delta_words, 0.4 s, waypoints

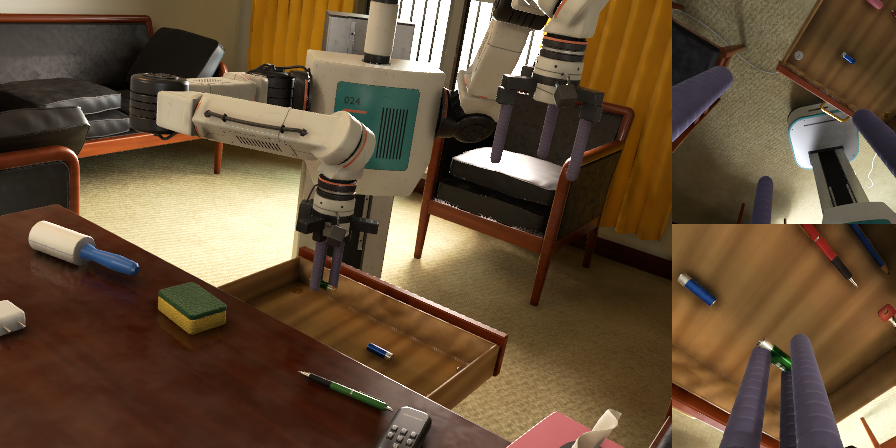R 43 535 1115, -2 100 -4, -62 -5 -78, 22. L 347 268 1075, 0 100 0, -99 0 -12, 116. Camera 1333, 4 36 93, 99 -12 0

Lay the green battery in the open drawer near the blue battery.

R right 2 down 74 away 40 tipaway 1 close 4 L right 0 tipaway 0
